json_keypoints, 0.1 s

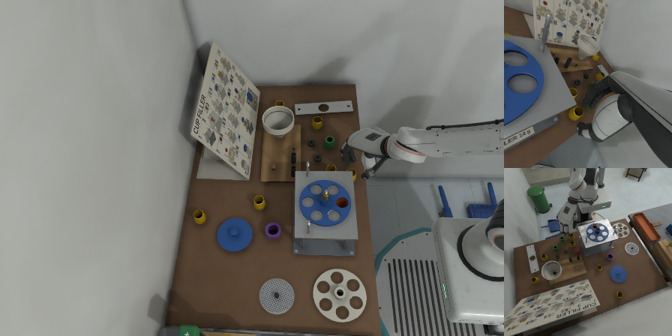R 416 -260 80, 1 0 -100, 59 -81 0, 50, tips 21 31 177, 33 102 178, 9 103 178, -14 57 93, -30 56 84. Base. Camera 596 445 1173, 13 -53 -84, -99 -8 -10
{"arm": {"points": [414.9, -260.2, 200.1, 395.4, -231.3, 80.1, 436.3, -287.9, 80.1], "thumb": [21.0, 31.0, 176.7], "index": [33.4, 101.6, 178.0], "middle": [8.5, 102.6, 178.4], "ring": [-14.1, 57.3, 93.4], "little": [-30.2, 55.9, 84.4]}, "base": [0.0, 0.0, 0.000]}

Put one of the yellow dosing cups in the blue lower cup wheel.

{"arm": {"points": [417.7, -260.5, 198.0, 398.1, -231.9, 78.0, 438.9, -288.3, 78.1], "thumb": [21.1, 30.8, 176.7], "ring": [-14.2, 57.4, 93.1], "little": [-30.6, 56.1, 84.0]}}
